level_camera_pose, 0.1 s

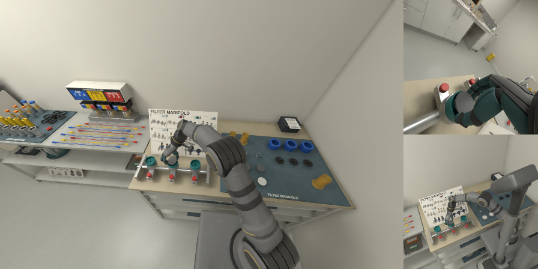R -161 620 394, 2 100 0, -90 2 -43, 42, tips 13 9 105, 18 65 106, 3 64 105. Base. Camera 1550, 0 73 69, 100 0 0
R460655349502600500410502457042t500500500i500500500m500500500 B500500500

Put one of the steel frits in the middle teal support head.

R460655349502600500410502457028t500503500i500498500
